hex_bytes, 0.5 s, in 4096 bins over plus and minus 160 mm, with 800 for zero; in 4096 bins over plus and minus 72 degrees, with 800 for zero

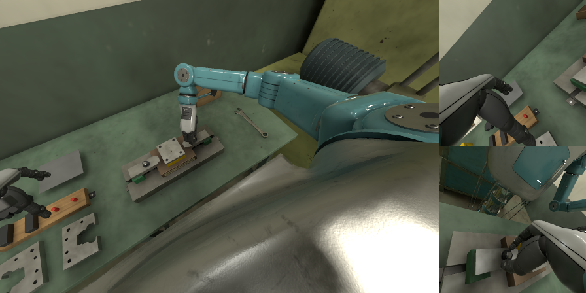R -106 486 330, -1 100 -1, -15 -1 -99, 15, tips 15 26 125, 15 68 126, 7 43 74. L -458 390 89, 0 100 0, 55 0 -83, 96, tips 15 12 123, 21 -106 124, 4 -106 125. Base. Head -34 59. Camera 1441, 0 86 51, 100 0 0

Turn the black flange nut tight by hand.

7FE80A80B7FD80B4EEE187FE81D8008037E88007F47FE806800800800800800800000800800800800800800800800800800800800800800
